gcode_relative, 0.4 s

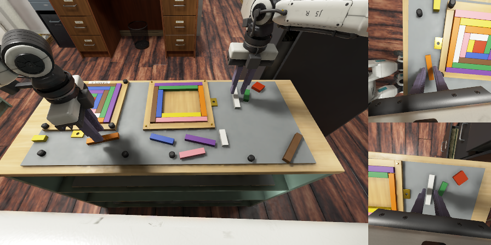R 585 -184 53, 0 0 -100, -2 -100 0, 26. L 383 271 52, 0 0 -100, 96 27 0, 26. Base. Head 2 55. Camera 142 2 461, 58 2 -82, 3 -100 0

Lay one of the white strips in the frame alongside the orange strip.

T1 G91 G1 X0.2 Y-0.1 Z-18.9
